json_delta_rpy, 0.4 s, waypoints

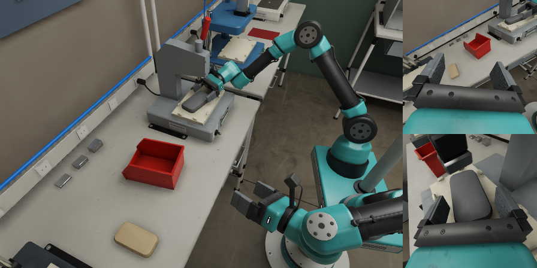R 748 -275 134, 64 72 -29, 75 -66 0, 94. L 523 369 330, 80 -57 -17, -58 -67 -47, 94. Camera 585 726 910, 11 -68 -72, -99 -16 0

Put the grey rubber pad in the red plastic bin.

{"right": {"position": {"x": 2.9, "y": 3.4, "z": -3.2}, "rotation": {"roll": -0.1, "pitch": 0.0, "yaw": -0.1}}, "left": {"position": {"x": 0.1, "y": 0.2, "z": 0.0}}}
